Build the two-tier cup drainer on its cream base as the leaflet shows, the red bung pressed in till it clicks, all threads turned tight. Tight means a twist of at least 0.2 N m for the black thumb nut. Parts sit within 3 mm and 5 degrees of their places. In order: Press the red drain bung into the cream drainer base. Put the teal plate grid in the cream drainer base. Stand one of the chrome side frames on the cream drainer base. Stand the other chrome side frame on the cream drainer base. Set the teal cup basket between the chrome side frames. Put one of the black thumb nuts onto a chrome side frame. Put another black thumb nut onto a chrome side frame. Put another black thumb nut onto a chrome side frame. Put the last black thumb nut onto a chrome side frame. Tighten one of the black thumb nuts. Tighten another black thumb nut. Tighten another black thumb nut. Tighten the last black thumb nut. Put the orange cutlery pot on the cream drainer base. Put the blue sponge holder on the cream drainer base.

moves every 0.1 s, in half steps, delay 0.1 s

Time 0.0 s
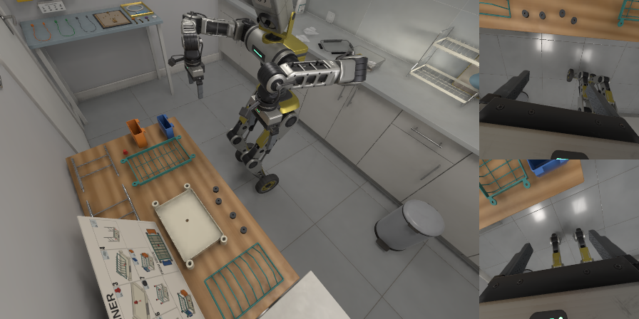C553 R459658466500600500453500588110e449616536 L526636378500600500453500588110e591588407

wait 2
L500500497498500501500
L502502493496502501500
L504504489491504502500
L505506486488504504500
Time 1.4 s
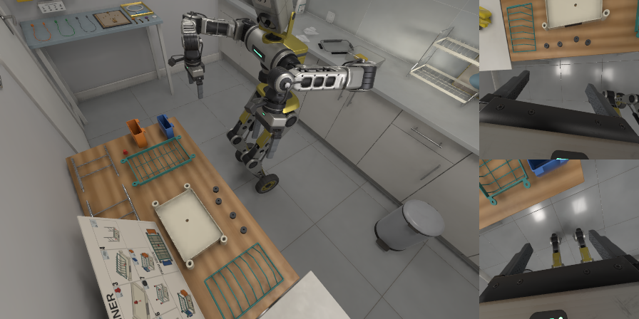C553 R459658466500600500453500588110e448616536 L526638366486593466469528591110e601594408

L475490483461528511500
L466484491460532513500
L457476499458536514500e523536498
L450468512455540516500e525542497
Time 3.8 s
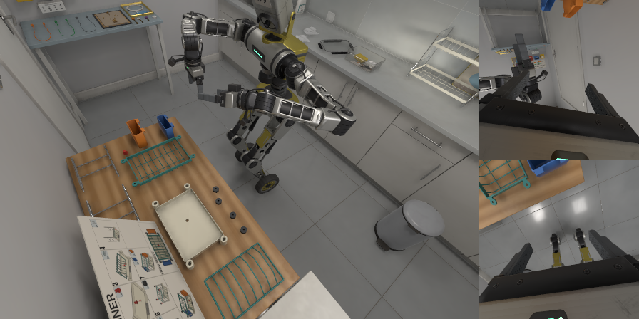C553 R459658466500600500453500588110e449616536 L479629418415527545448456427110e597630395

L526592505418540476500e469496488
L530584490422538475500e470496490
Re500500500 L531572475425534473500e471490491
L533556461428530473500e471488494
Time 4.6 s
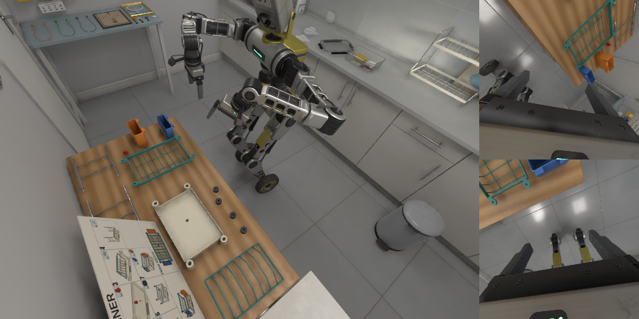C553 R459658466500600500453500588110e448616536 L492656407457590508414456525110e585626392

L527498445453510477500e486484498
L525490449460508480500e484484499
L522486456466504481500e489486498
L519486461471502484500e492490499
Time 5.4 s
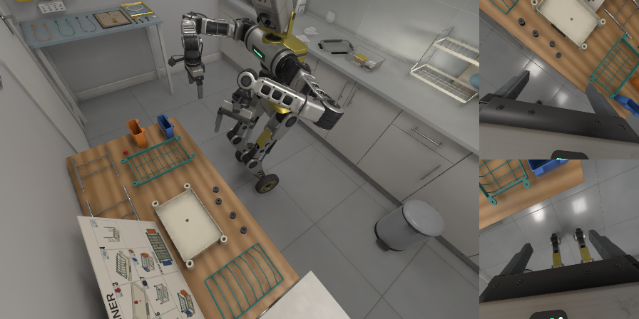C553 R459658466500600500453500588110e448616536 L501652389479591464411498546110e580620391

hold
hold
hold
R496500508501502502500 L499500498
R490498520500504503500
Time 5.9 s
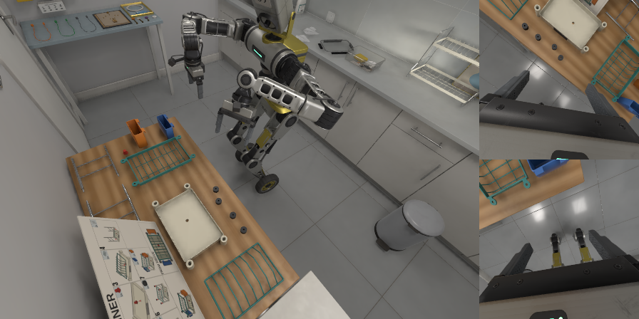C553 R459658466500600500453500588110e448616536 L501652388480591462411500546110e580620391

R480498537499508506500
R472496553500512507500
R464496569502514509500
R459494580501516512500
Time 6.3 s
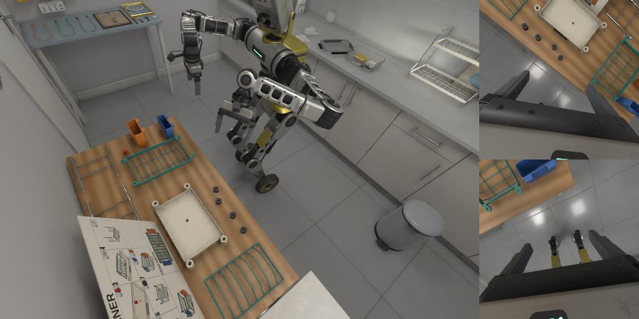C553 R455658474496600500459498591110e446616544 L501652388480591462411500546110e580620391

R457494584500516513500
R457494584500518513500
R457494587500518513500
R454494589500518513500
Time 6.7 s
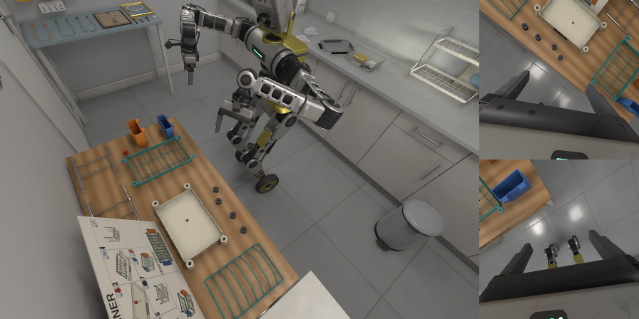C553 R446657492487599501471495596110e444616562 L501652388480591462411500546110e580620391

R452494590501518514500
R453494592500520513500e517500587
R455492590498520514500
R455492590498518514500
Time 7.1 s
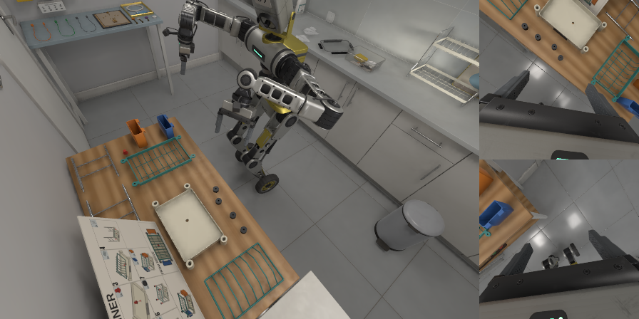C553 R435655512477597502485494599110e446616581 L501652388480591463411500546110e580620391

R455494588498516514500
R456494585497516512500
R456494582497516512500
R459494580497516512500
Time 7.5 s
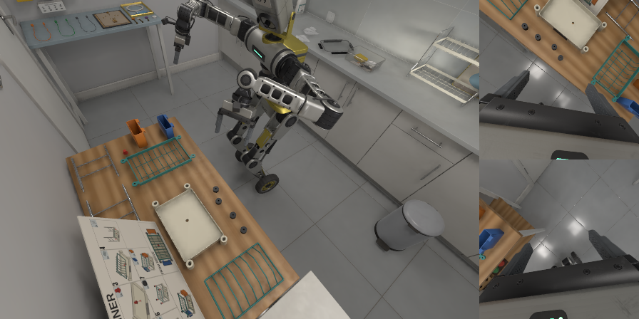C553 R426654531467594503499496600110e453619599 L501652388480591462411500546110e580620391

R463494572497514512500
R470494560497512510500
R479496543498510507500
R486498525 L500500500
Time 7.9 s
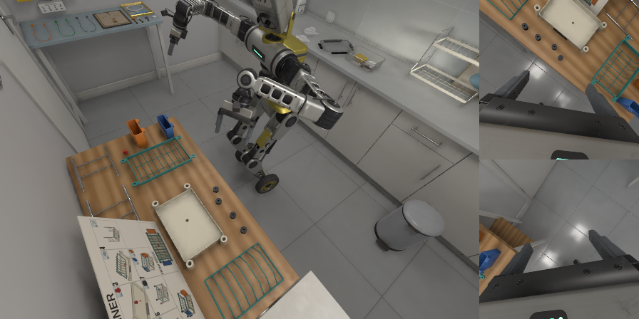C553 R418652547460591505510499600110e460622610 L501652388480591462411500546110e580620391

R494500512500502503500
hold
hold
hold
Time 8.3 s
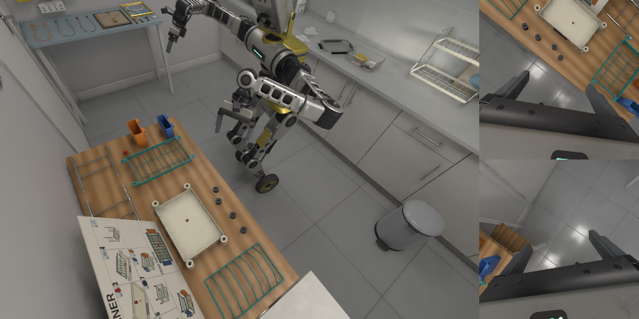C553 R416652551458591505513500599110e462623613 L501652388480591462411500546110e580620391

B500500502
B500500510
B500500521
R500500497 L502500499 B500500532
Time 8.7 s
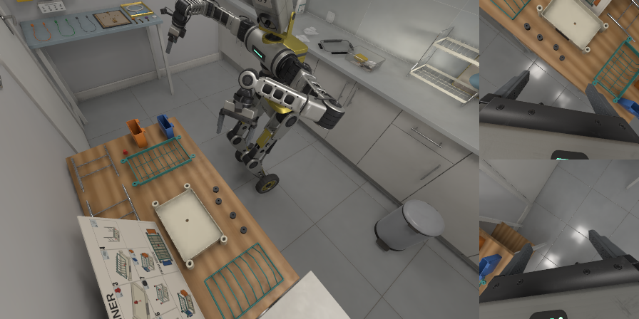C553 R415652548458591504510500599110e461623612 L504652387481591462410500544110e581620392

B500500541
R499500498 L502500499 B500500550
R499500498 B500500559
L502500499 B500500566
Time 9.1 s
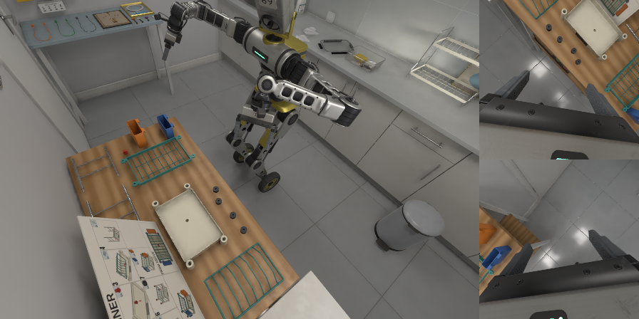C553 R413652528458591498497500600110e450623600 L523652381487591460405500531110e597620396

B500500571
B500500574
B500500577
B500500578
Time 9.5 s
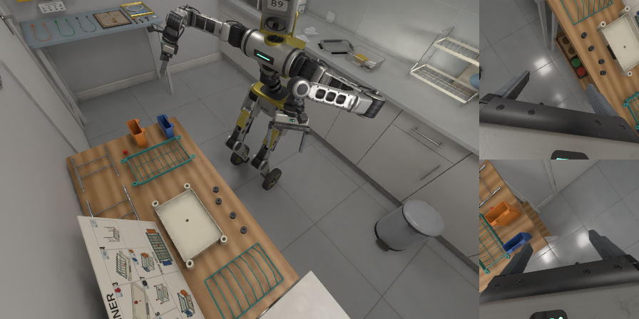C553 R414652497459591489475500597110e436623575 L554652378496591458400500510110e623620408

B500500578
B500500575
B500500571
B500500566
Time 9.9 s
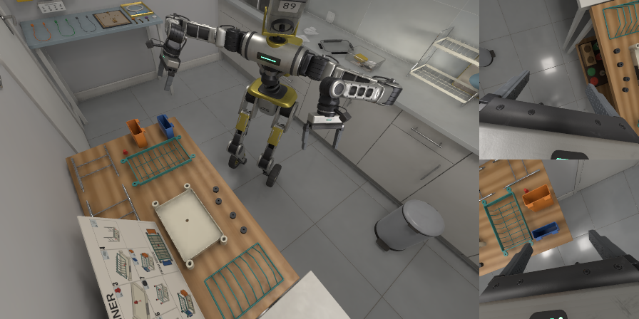C553 R423652465463591480453500588110e426623546 L587652382506591458401500486110e647620428

B500500560
B500500552
B500500543
B500500533
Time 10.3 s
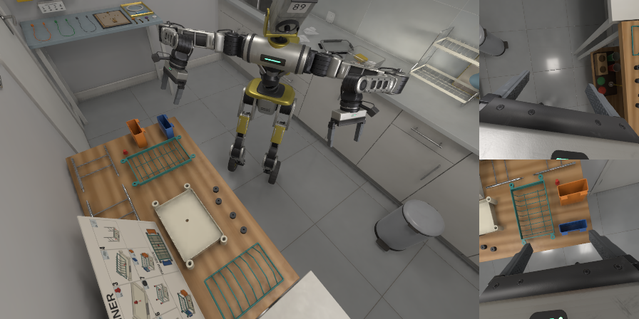C553 R435652443467591474438500579110e423623522 L611652390513591460405500469110e662620447

L498500500 B500500523
R500500502 B500500512
R497500504 L496500499 B503500503
R498500502 L498500500 B511500500
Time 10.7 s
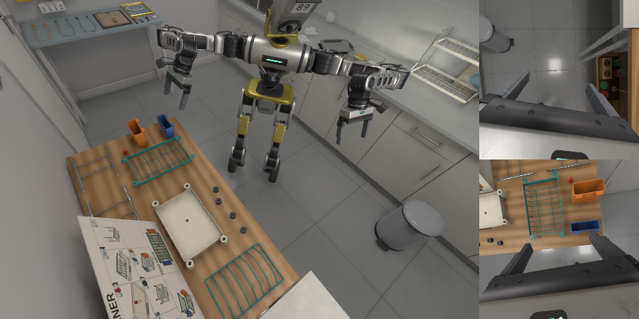C553 R440652436468591472434500575110e423623512 L618652393515591460407500463110e667620455

B522500500
B533500501
B544500501
B552500501
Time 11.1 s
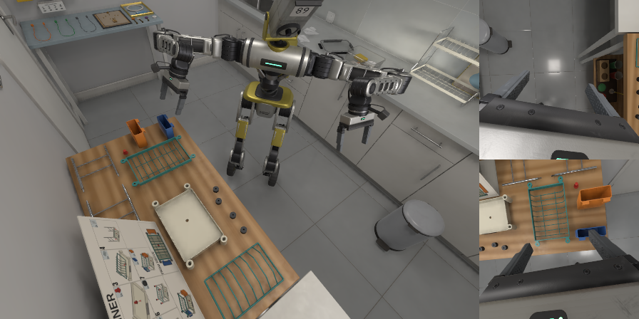C553 R437652425468590471434500575110e421623504 L616652383515590460407500463110e665620446

B558500501
B562500501
B564500502
B564500502
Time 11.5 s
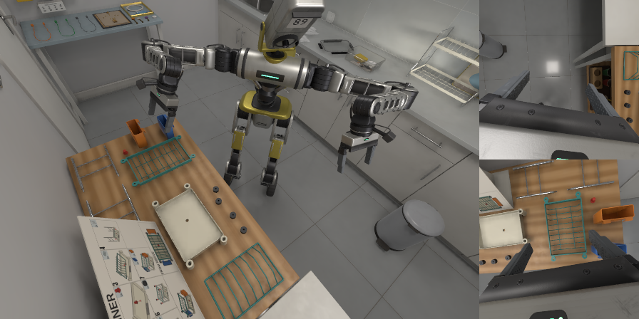C553 R431652399468591471433500575110e415623479 L610652357515591460407500463110e660620422

B562500501
B557500501
B550500501
B542500501
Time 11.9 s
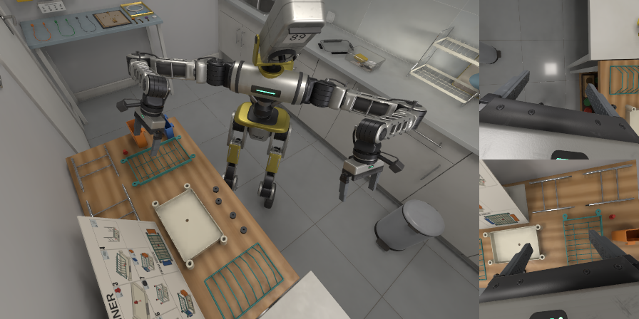C553 R425653373469591472433500574110e409623452 L604652331516591461407500463110e654620396

B533500500
B522500500
R502498502500500500500 B510500500
R501498504 B502500494
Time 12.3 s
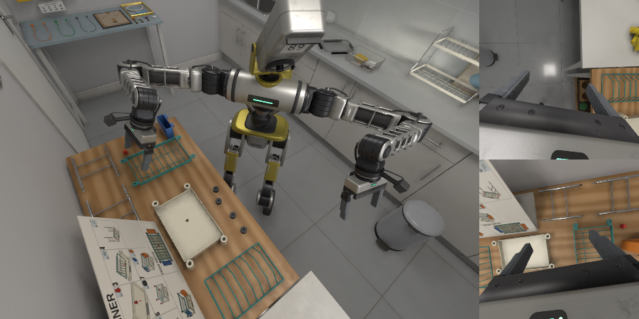C553 R422653360469591472433500574110e406623437 L601652319516591461407500463110e650620381

B499500481
R498500502 L498500500 B499500463
L496500499 B500500449
R498500502 L496500499 B501500439
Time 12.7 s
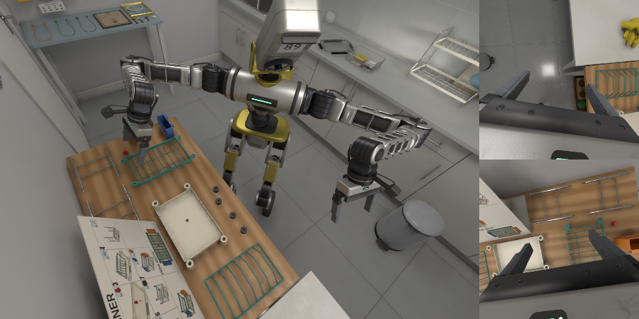C553 R415652373466591475441500581110e405623450 L588652313512591459404500472110e643620370

B501500435
B501500437
B500500444
B500500455
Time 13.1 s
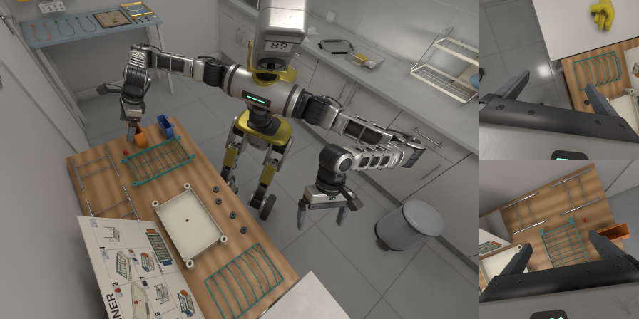C553 R403652397462591482457500590110e409623474 L562652306504591458400500491110e627620351

L502500500 B500500471
L502500500 B500500488
R502500496 L504500500
hold
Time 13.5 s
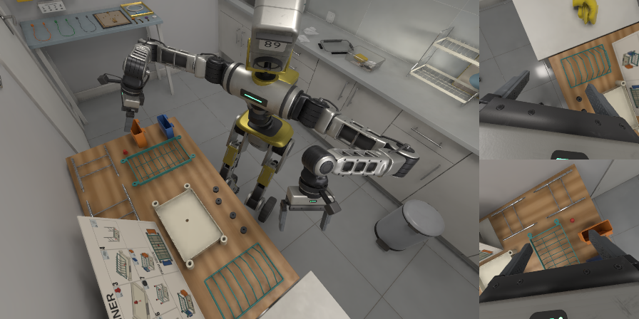C553 R401652404461591484462500593110e410623481 L555652304502591458400500496110e621620346

hold
hold
R496508502500502498460
R490518503499506494460
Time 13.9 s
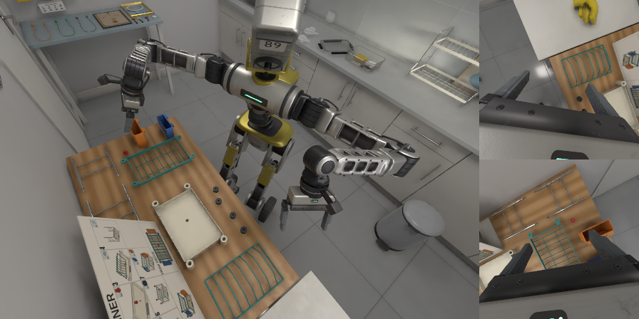C553 R401652404461591484462500593107e410623481 L555652305501591458400500496110e622620346

R479534507500514486460
R471548508500520482474
R463562511499526478500
R457572513501528474500
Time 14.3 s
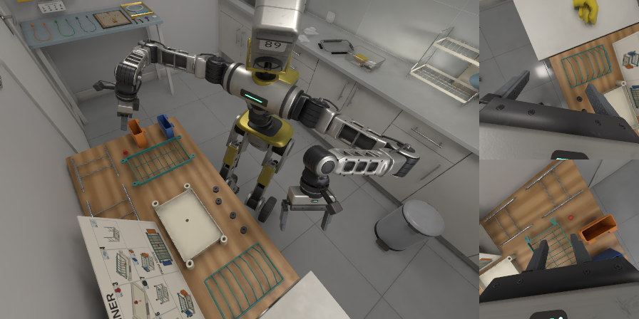C553 R396661405470594488474504596044e410625482 L555652304501591458400500496110e622620346

R454578516503530471500
R456578515505532473500
R459580513505530475500
R463580513506526479500
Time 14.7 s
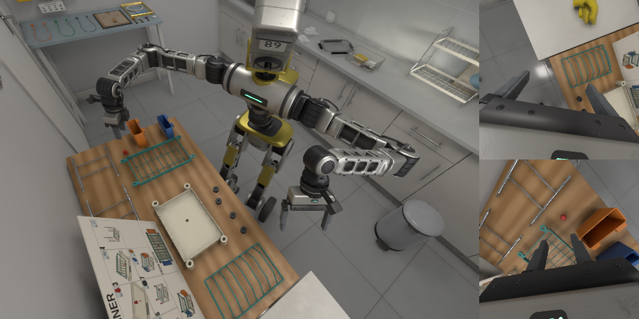C553 R386678408488599496498504600044e410629481 L555652304501591458400500496110e622620346

R471574510504520485500
R479566507503516490500
R488550503501510494500
R494532501502504498500
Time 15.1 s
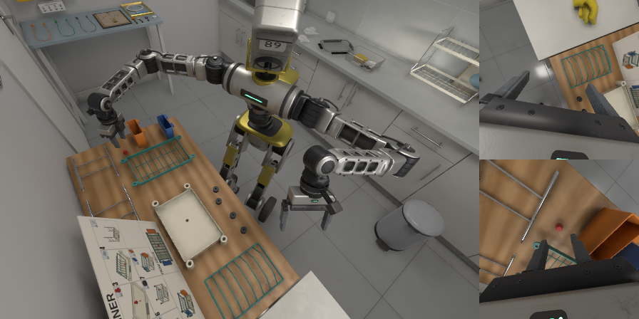C553 R380694410499600500513500599044e409633477 L555652304501591458400500496110e622620346

R498516500
hold
hold
hold
R500506498
